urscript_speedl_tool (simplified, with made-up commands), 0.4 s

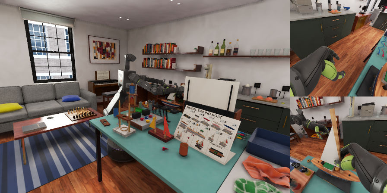R 377 410 1711, -47 71 52, 67 -9 74, 0, tips 19 43 124, 24 56 124, 7 53 122, -10 43 56, -22 42 51. L 378 431 1987, 15 75 -64, -97 -2 -25, 30, tips 15 -16 124, 15 -77 125, 7 -44 74, -10 -40 66, -21 -39 60. Base. Camera 1404, 1 24 97, 100 -3 0

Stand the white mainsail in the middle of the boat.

right: speedl(in_tool([-0.002, -0.003, -0.002, 0.02, 0.02, -0.03]), a=5)
right: rq_move(255)
right: set_thumb([0.000, 0.000, 0.000])
right: set_index([0.000, 0.000, 0.000])
right: set_middle([0.000, 0.000, 0.000])
right: set_ring([0.000, 0.000, 0.000])
right: set_little([0.000, 0.000, 0.000])
left: speedl(in_tool([0.000, 0.000, 0.000, 0.00, 0.00, 0.00]), a=5)
left: rq_move(176)
left: set_thumb([0.000, 0.000, 0.000])
left: set_index([0.000, 0.000, 0.000])
left: set_middle([0.000, 0.000, 0.000])
left: set_ring([0.000, 0.000, 0.000])
left: set_little([0.000, 0.000, 0.000])
set_base([0.000, 0.000, 0.000])
